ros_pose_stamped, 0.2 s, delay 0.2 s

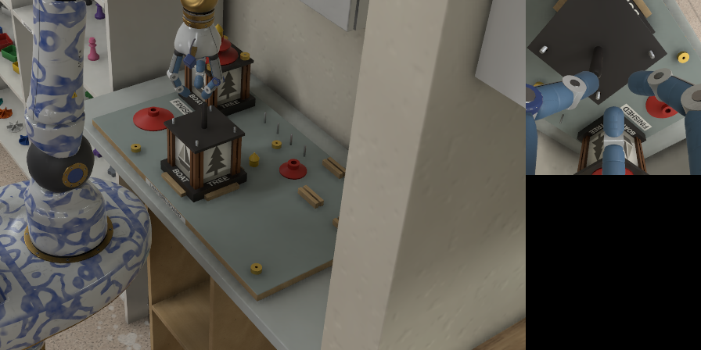R 396 95 231, -1 2 -100, -31 95 2, 28, tips 0 -22 147, 19 11 146, -19 11 147. Base. Camera -397 -1144 1173, 49 62 -62, 81 -58 5
pose: {position: {x: 0.3961, y: 0.0950, z: 0.2315}, orientation: {x: 0.155, y: -0.988, z: -0.009, w: 0.002}}
gripper: {position: 0.0277}
thumb: {thumb_x: 0.0000, thumb_y: -0.0219, thumb_z: 0.1466}
index: {index_x: 0.0191, index_y: 0.0110, index_z: 0.1464}
middle: {middle_x: -0.0185, middle_y: 0.0111, middle_z: 0.1468}
base: {forward: 0.0000, left: 0.0000, turn_left: 0.000}

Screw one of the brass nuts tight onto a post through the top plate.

pose: {position: {x: 0.3570, y: 0.1728, z: 0.1738}, orientation: {x: 0.214, y: -0.977, z: -0.004, w: 0.003}}
gripper: {position: 0.0282}
thumb: {thumb_x: 0.0000, thumb_y: -0.0223, thumb_z: 0.1466}
index: {index_x: 0.0191, index_y: 0.0111, index_z: 0.1465}
middle: {middle_x: -0.0192, middle_y: 0.0116, middle_z: 0.1465}
